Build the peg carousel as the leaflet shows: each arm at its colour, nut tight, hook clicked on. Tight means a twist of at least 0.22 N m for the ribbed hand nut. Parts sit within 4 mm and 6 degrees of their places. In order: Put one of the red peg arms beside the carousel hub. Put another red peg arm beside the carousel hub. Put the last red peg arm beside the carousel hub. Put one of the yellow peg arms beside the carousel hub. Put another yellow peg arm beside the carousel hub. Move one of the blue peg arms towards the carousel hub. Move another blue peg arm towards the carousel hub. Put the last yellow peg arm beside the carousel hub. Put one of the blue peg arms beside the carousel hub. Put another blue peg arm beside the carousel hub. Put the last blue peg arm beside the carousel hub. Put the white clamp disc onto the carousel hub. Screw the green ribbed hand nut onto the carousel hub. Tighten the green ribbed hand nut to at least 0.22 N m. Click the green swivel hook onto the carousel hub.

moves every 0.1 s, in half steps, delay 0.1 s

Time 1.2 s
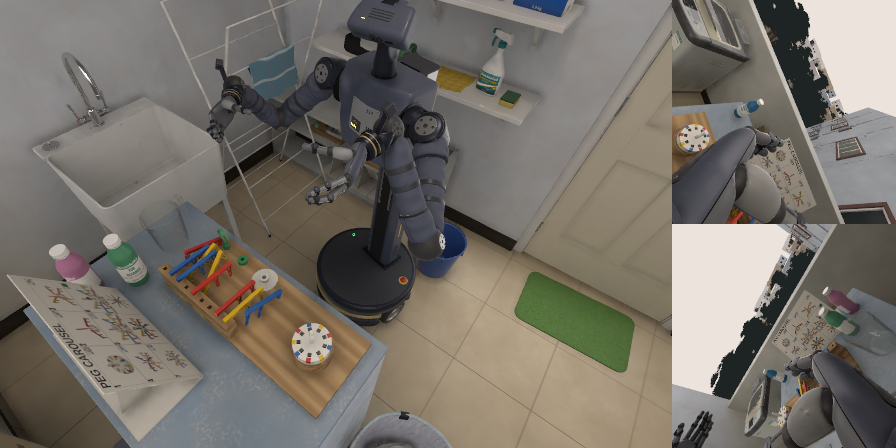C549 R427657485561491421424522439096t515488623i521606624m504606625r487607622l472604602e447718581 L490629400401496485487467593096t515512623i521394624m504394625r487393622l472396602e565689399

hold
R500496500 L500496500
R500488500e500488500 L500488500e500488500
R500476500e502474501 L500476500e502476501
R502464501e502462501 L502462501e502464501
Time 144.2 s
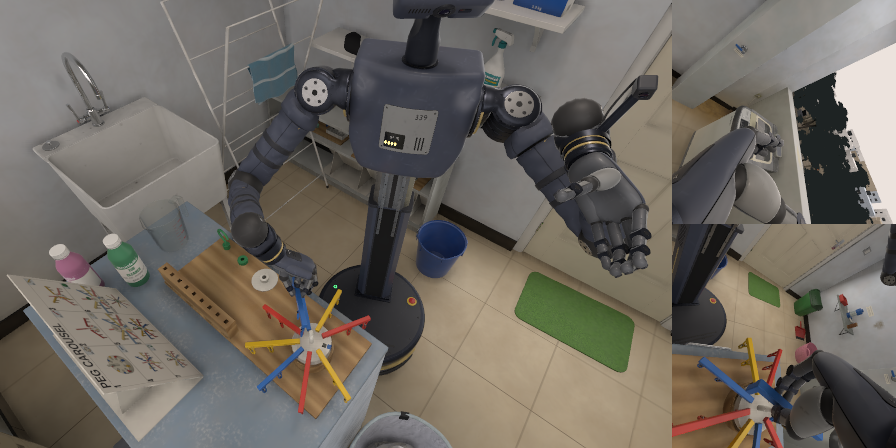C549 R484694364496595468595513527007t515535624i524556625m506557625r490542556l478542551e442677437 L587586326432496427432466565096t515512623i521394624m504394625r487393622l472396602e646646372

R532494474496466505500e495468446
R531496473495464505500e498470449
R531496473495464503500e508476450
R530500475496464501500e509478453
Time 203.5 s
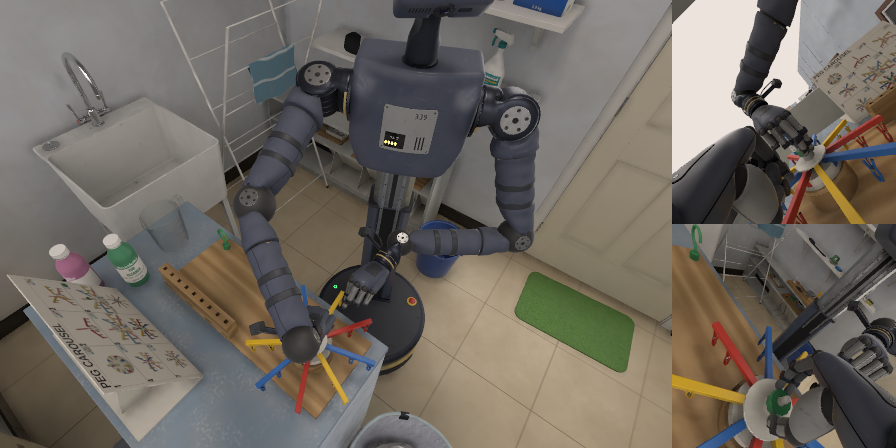C549 R491719348500600500524500597030t515524625i524569626m507569626r490540566l479539559e460647390 L513716367458576451550565558000t521456580i517452625m506456575r490460566l478461560e626690407

R500500500500504500500t501515496i499493498m499493497r500500499l500500499 L484514485
R500502500500514500500t503530489i498487495m499486494r500500497l500500497 L482516482
R500504500500532500500t505541482i497481492m499481491 L483518480
R500504500500556500500r500500497l501500497 L483518480501500498500
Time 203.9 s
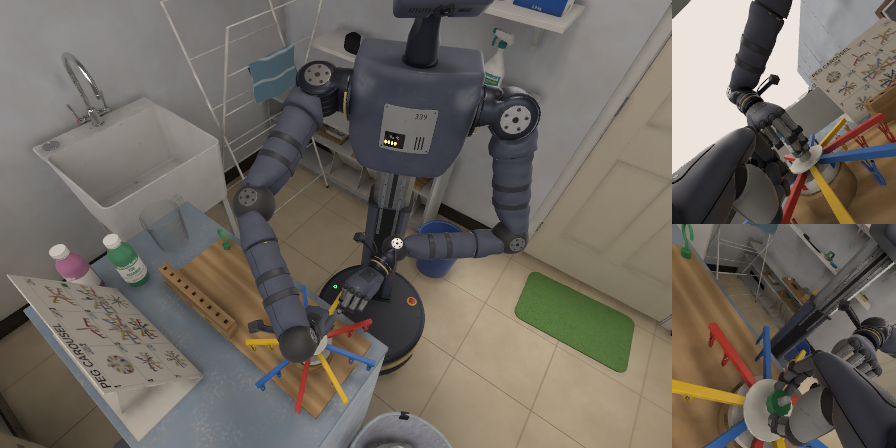C549 R491719348500600500529500596026t515526624i524567626m506567625r490540564l479539558e459647391 L509719364458576451550565558000t521456580i517452625m506456575r490460566l478461560e623690407

R499504502500582500500i496479492m499480491r500500497e446510536 L482518484
R499506502498598499500l501501498 L485518487
R500508500498604499500r500500497l500501498 L488518490
R500508500500606500500e427512573 L492516491
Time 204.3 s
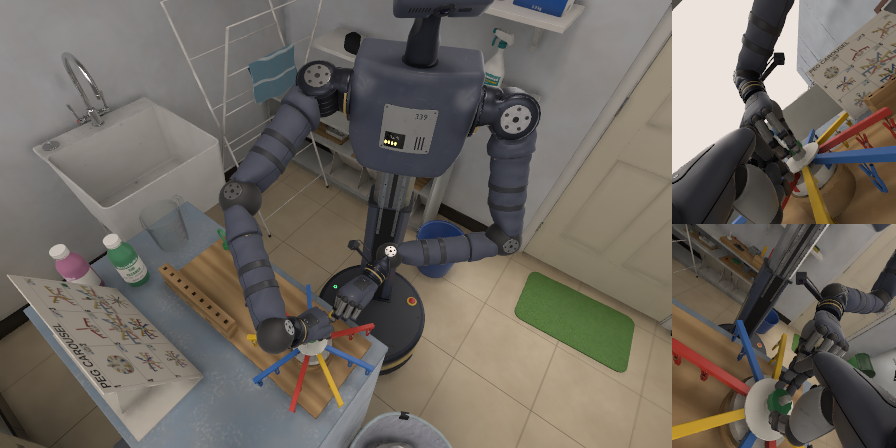C549 R491720348500600500575501566025t515527624i523567625m504566625r490540561l479540555e449649398 L506723361458577451550564558000t521456580i517452625m506456575r490460566l478461560e619691406

R501508498500606500500i498478492r500501497l500500498e428502577 L494516492
R499508498498602499500e435500573 L492518491
R498508499499600498500r500501498l500501498e445496568 L492518491
R498508499498594499500 L494518492
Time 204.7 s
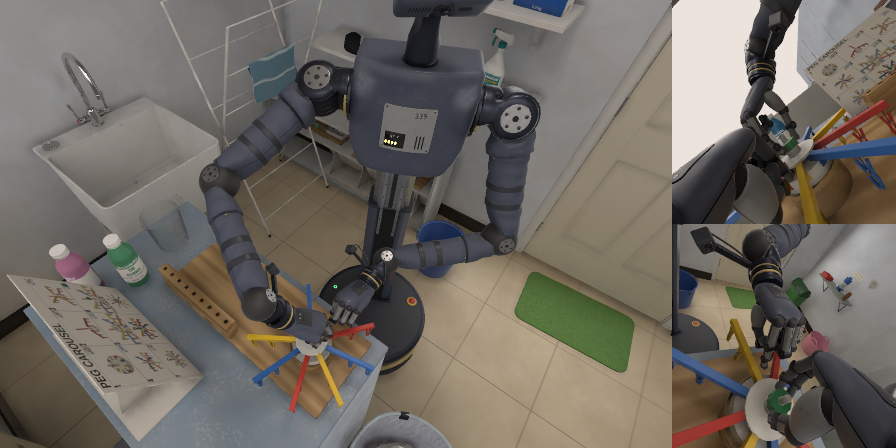C549 R491720348499600500600501496024t517527624i524567625m504566624r490541558l479540553e434650413 L504727359458577451550564558000t521456580i517452625m506456575r490460566l478461560e616692406

R498508499500584500500 L496518493
R500508500500578500500t502538483r500501499e483514543 L495516495
R498508499498560499500e495530538 L497512497
R498508499499530498500e500522523 L497512497
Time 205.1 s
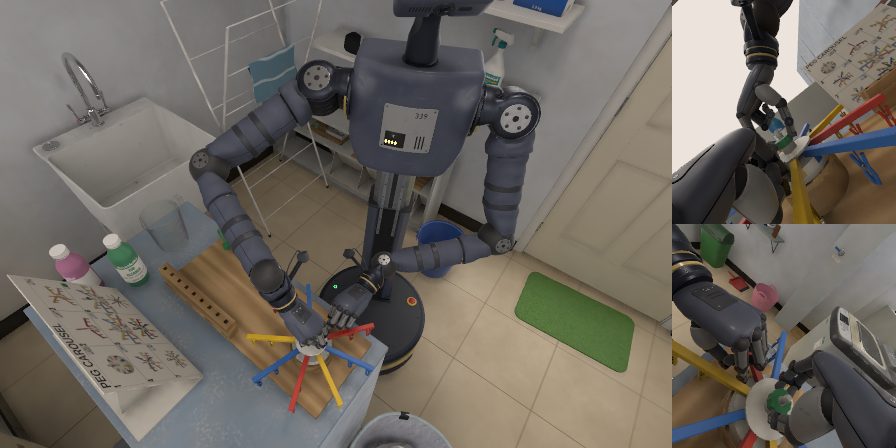C549 R491720349499600500574501433024t516527624i524567625m504566625r490542556l478541551e427651425 L503729358458576451550565558000t521456580i517452625m506456575r490460566l478461560e614692406

Li500501500
hold
hold
R499508498500518500500 Li500501500
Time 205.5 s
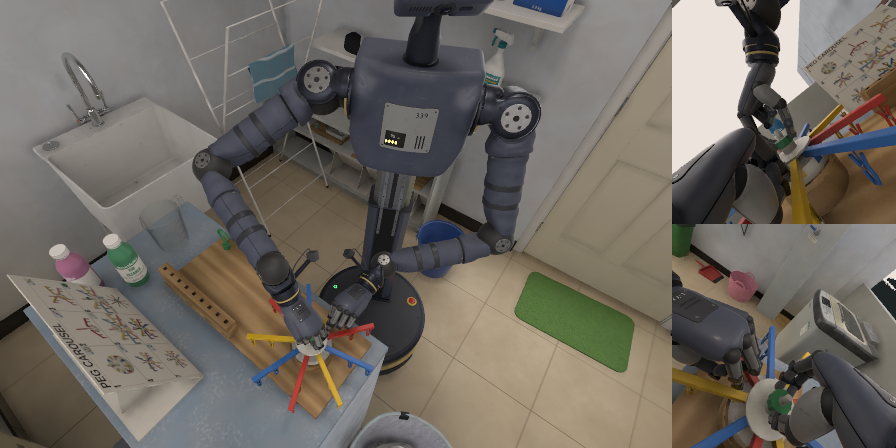C549 R491720349500600500569499427024t515527624i524566625m504566625r490542556l478541551e427652426 L503729358458576451550565557000t521456580i517452625m506456575r490460566l478461560e614692406

R499510498502542501500
R501510498502564501500e524564534
R501510498499584502500e544594542
R499510498499596502500e556590529 Li500501500
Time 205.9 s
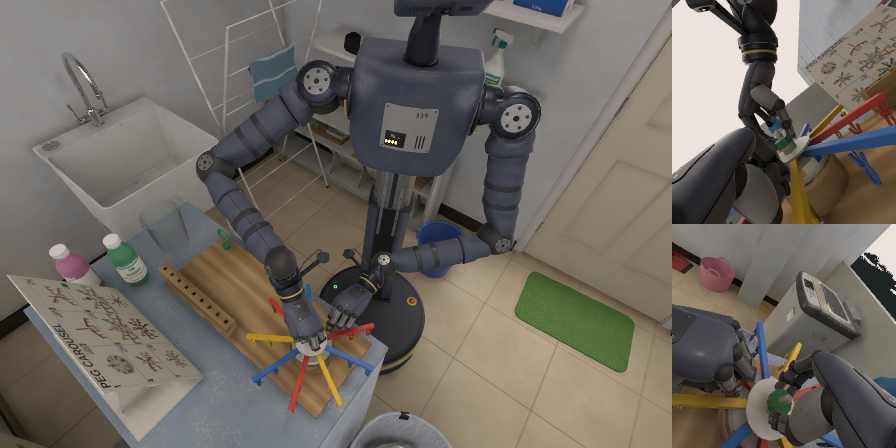C549 R491720349500600500547500412024t515527624i524566625m504566625r490542556l478541551e429657430 L503729358458576451550565557000t521456580i517452625m506456575r490460566l478461560e614692406

R499510498500602500500
R499510498500604500500t503538483m502481492r499501500 L499512496
R499508498499604502500
R496508499501590502500e581548473 L497512495i500502499
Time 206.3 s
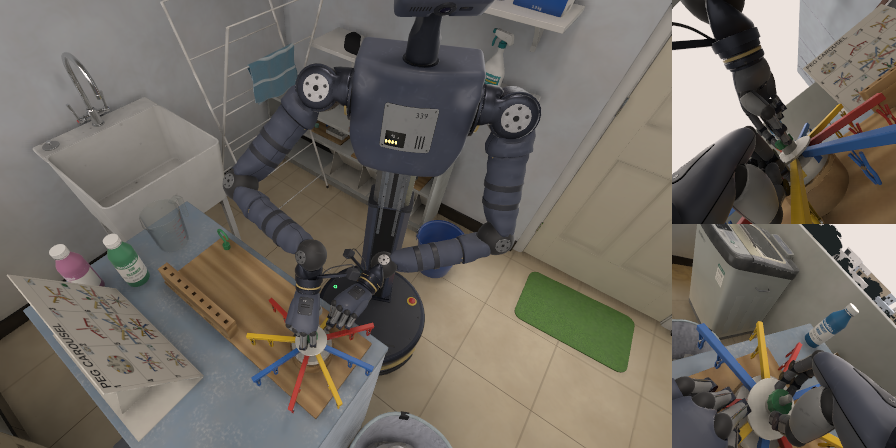C549 R492720348501600499467500405025t512527624i524566625m506567625r490542556l478541551e447678431 L503729358458576451550565557000t521456580i517451625m506456575r490460566l478461560e614692406

R496508501502572501500e564530473
R493508502502552501500t513538484 Li500503499
R491508504503538503500m497477491
R493508504503524503500t517538483i496482493m497477490 Li501503499
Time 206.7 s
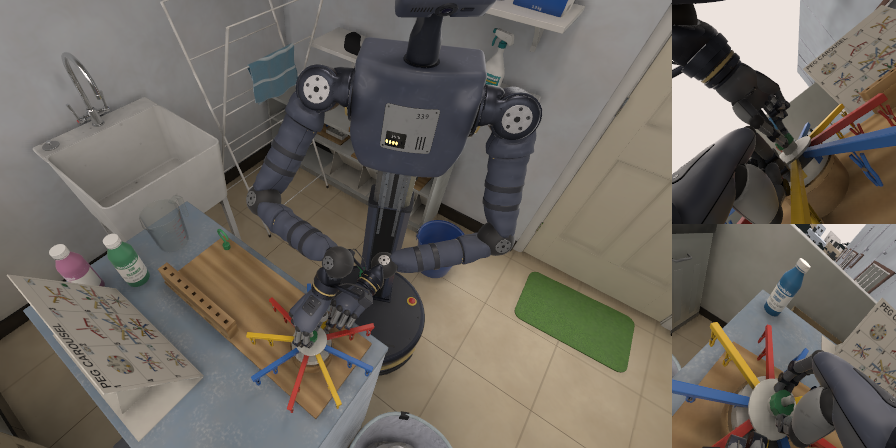C549 R492720348501600498430499428023t505528623i524563625m509569625r490543556l478541551e456682428 L503729358457576451550565557000t521456580i517452624m506456575r490460566l478461560e614692406

Li500502499
Rt518538483m497476490
Li500503499
Rt515534487i497485495m496479492 Li500501500
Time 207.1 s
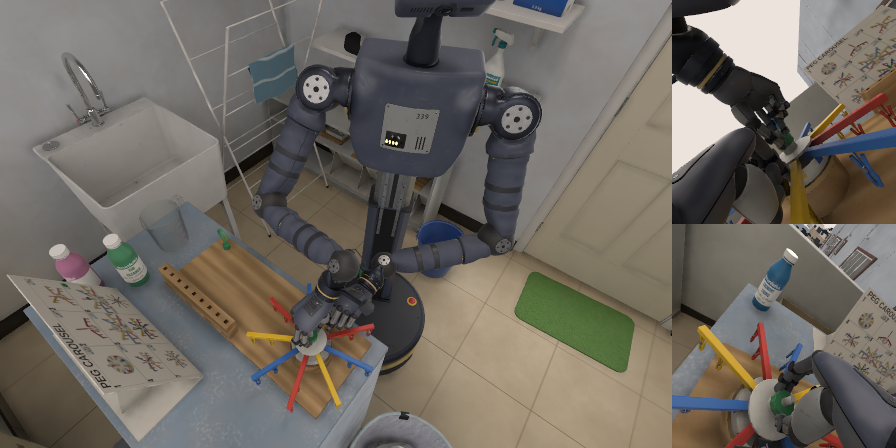C549 R492720348500600499424499435024t507528623i524563625m510569625r490543556l478541551e459683426 L503729358457576451550565557000t521456580i517452624m506456575r490460566l478461560e614692406

R493504504t506515496i499494498m498491497 Li500502500
R493500504502498499500t498500500i500501500m500501500
R493498504502488499500t498498500i500502500m501502500
R493498504502472501500t499498500i499502500m500502500
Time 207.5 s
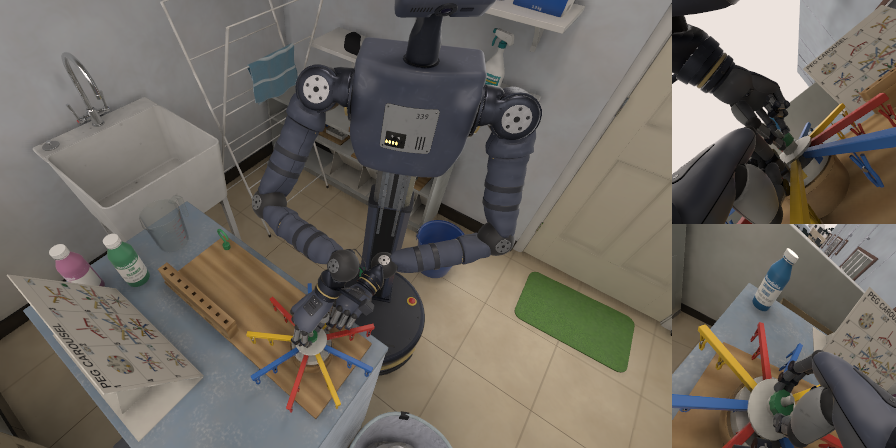C549 R492720348500600499424499435026t508526624i525565625m509570626r490543556l478541551e459683426 L503729358457576451550565557000t521456580i517452624m506456575r490460566l478461560e614692406

R496500501502446501500t499497499i499502499m500503499 Li500501500
R498502499500426500500t503493500i499506500m499505500r500499502l500499501
R498502499500442500500t505495500i500507500m498502500r500498506l501498505e444470519 Li500502499
R498502499500474500500t506498501i500505500m498499500r500500505l500499504 L499512498
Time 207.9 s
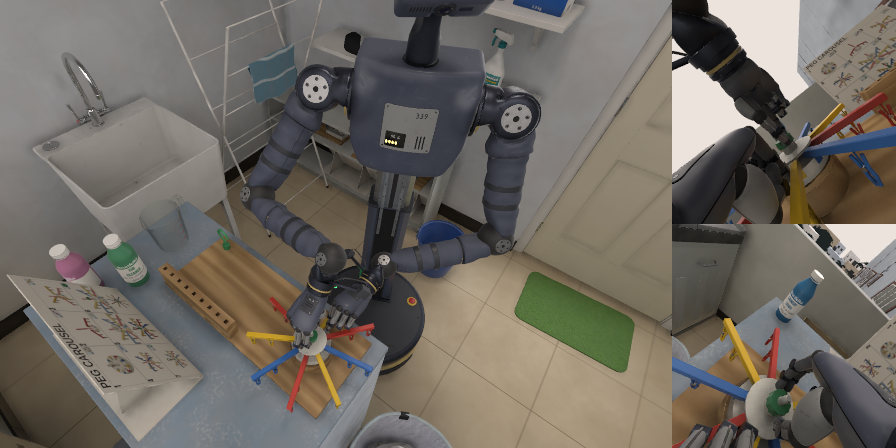C549 R491719349500600500452500412035t508522623i524570625m509574625r490542557l478541552e449679431 L503729358458576451550565557000t521456580i517452625m506456575r490460566l478461560e614692406

Ri500501500m498498500r500500503
Rt503501500r500500502l500500502 Li500503499
Rr500500502 Li501504499
Rr500500502 Li500503499
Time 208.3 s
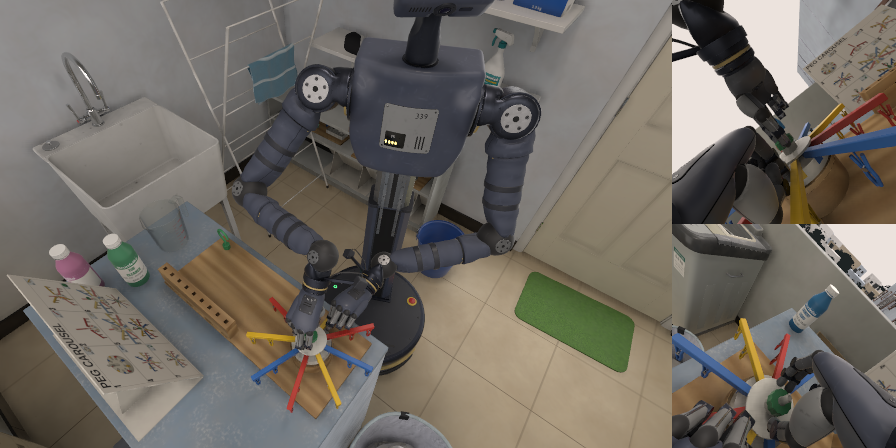C549 R491720349500600500462500407039t514520624i524574625m507573625r490541562l478540556e446677431 L503729358457576451550565557000t521456580i517452624m506456575r490460566l478461560e614692406

R497502497r500500502l501500502
R495502495 Li500502499
Li500500499
Rr500499501l500500501
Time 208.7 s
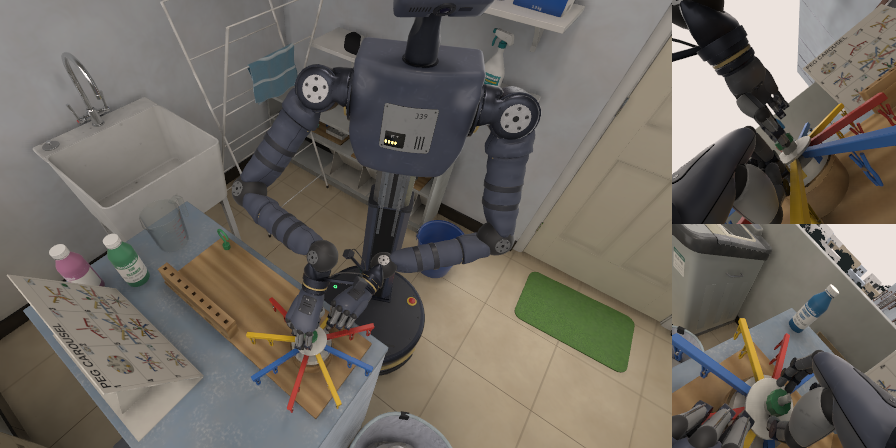C549 R491720348500600500462500407038t515520624i524574625m507573625r490541564l479540558e446677431 L503729358458576451550565557000t521456580i517453624m506456575r490460566l478461560e614692406

hold
Rr500499501
hold
Li500499500
L501512498
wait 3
Rt500502501i500498501m500496500
R498502499501502498500t500504501i500496501m500495500 Li500499501
Rt500504500i500495500m500495500
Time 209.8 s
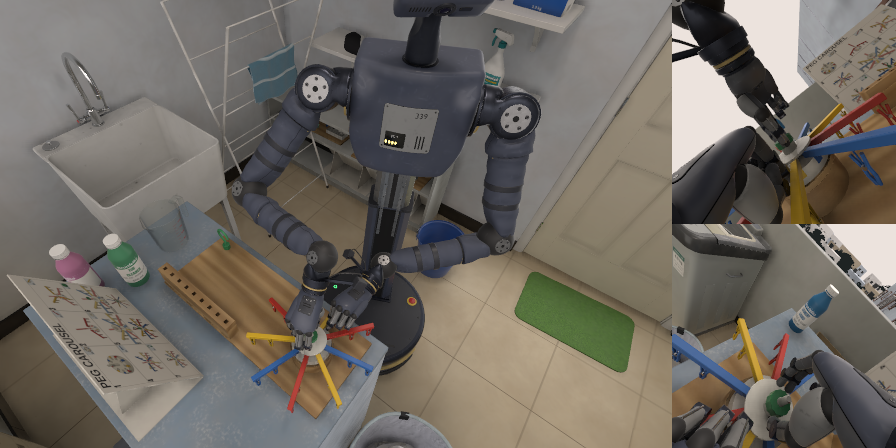C549 R491720348500600500462500407037t515521624i524573625m507572625r490540566l478540559e446677431 L503729358458576451550565557000t521456580i517453624m506456575r490460566l478461560e614692406

Rt500505500i500493500m500495500
R499500498502502501500t500505500i500493500m500497500
Rt501507499i500496499m500496499 Li500502499
R499504498500502500500t502522493i498489496m499489495r500500498l501500498
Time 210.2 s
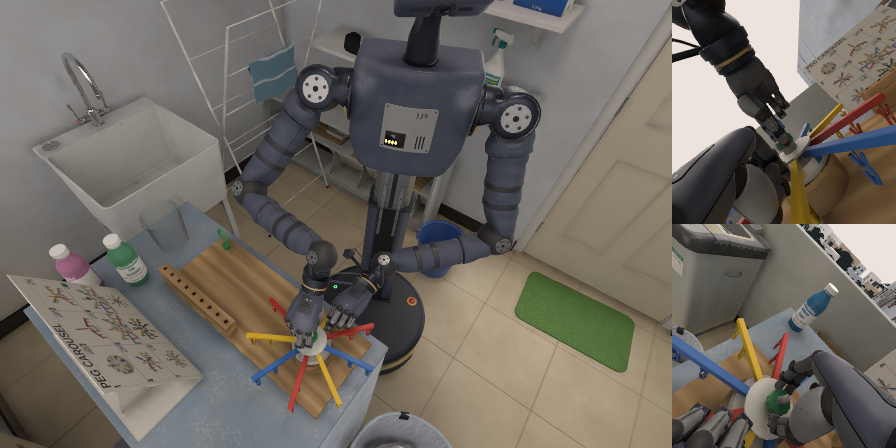C549 R491719348500600500461500408029t515524625i524568626m507568626r490540566l478540559e446677431 L503729358458576451550565557000t521456580i517451625m506456575r490460566l478461560e614692406

R499506498500506500500t504536485i497483493m499483492r500500497
R499506498500522500500t505539482i497480493m499481491l501500497 Li500503499
R499506498500538500500t506539483i497479493m499480492r500500497 Li500503499
R497506497500546500500r500500497l501500498
